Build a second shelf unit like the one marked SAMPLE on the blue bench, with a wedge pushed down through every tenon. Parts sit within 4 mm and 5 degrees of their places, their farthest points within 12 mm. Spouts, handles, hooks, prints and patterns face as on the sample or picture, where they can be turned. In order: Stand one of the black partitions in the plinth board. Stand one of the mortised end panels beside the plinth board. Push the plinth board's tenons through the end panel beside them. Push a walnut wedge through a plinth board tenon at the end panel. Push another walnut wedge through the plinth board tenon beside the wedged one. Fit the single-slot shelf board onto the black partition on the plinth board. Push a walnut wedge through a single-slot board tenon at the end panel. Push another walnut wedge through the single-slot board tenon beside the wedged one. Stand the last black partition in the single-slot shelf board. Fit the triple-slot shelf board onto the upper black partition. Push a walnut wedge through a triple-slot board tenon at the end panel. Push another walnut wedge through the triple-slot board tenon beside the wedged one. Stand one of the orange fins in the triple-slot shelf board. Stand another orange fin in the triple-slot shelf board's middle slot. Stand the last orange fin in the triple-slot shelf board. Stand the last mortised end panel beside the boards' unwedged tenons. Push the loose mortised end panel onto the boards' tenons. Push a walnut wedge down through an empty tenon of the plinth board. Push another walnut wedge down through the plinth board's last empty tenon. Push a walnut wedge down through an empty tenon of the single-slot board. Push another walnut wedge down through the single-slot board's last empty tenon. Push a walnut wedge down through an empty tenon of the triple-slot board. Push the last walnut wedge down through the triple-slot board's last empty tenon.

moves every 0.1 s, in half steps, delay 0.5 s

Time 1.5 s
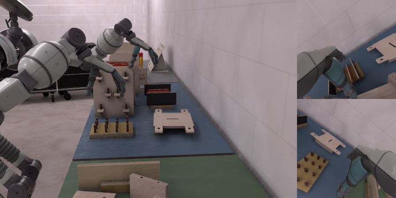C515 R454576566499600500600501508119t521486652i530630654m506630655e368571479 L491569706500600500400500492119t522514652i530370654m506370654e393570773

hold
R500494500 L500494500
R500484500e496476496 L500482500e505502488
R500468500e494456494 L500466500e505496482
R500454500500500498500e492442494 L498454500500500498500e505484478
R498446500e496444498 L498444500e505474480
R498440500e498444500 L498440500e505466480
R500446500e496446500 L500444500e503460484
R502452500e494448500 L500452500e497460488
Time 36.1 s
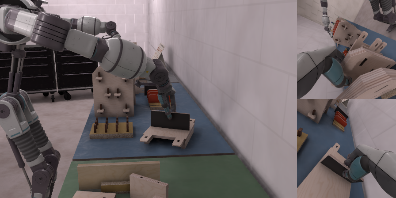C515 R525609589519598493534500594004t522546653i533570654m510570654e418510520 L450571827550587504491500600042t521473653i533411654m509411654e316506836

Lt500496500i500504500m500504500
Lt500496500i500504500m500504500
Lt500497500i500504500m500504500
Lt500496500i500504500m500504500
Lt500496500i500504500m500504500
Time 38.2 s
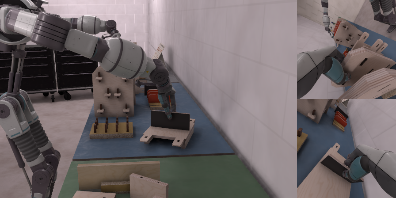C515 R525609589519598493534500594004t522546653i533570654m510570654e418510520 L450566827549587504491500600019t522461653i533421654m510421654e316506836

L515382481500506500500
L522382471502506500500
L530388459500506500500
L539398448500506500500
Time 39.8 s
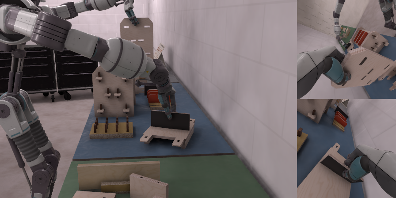C515 R525609589519598493534500594004t522546653i533570654m510570654e418510520 L479509791549587497506500600019t523461653i533421655m510422655e350487836

L564542415498504498500e580490470
L564542415500504498500e578494468
L562542415500504498500e580498464
L562542415e578502462
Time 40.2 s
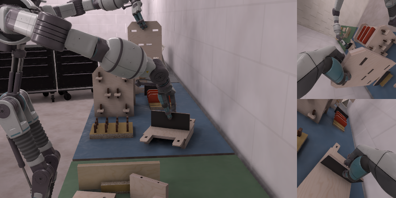C515 R525609589519598493534500594004t522546653i533570654m510570654e418510520 L495516770549587495509500600019t523461653i534421654m510421655e369481830

L560542415500504498500e578502458
L559544413e583504452
L559542411500504498500e579506450
L557542409498504498500e579508446
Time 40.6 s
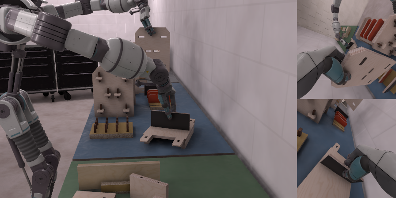C515 R525609589519598493534500594004t522546653i533570654m510570654e418510520 L507524755549587494512500599019t523461653i534421654m510421655e381480826

L553542407498504498500e575512444
L551540406500504498500e575514440
L549538404500504498500e571514438
L547538404500504498500e571516434
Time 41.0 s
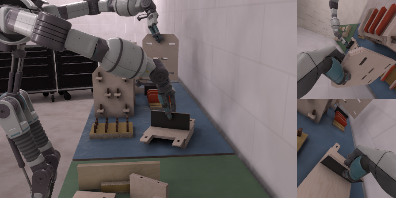C515 R525609589519598493534500594004t522546653i533570654m510570654e418510520 L519534738549587493514500599019t523461653i534421654m510421655e397480817

L543536402500504498500t499479493i499511497m498512495e566516431
L541534400500504498500e564518429
L535532396500504498500e560516427
L529534395500506500500e558520425
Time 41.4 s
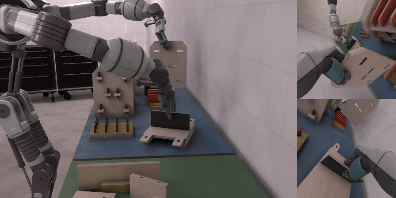C515 R525609589519598493534500594004t522546653i533570654m510570654e418510520 L530543719549587491517500598019t523461653i534421654m510421655e413482805

L525528393498506498500e552516425
L522526391498506498500e548516422
L516524389500504498500e546516420
L510520386500506498500e540514420
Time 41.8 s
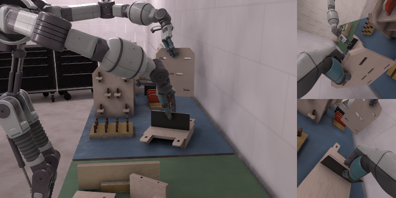C515 R525609589519598493534500594004t522546653i533570654m510570654e418510520 L539552698548587490520500598019t523461653i534421654m508422655e427486791

L500518386500506498500e536510424
L492514389500506498500e532506428
L485508401500504500500e525502437
Ri499492497m498488494 L482504415500504500500e519500447
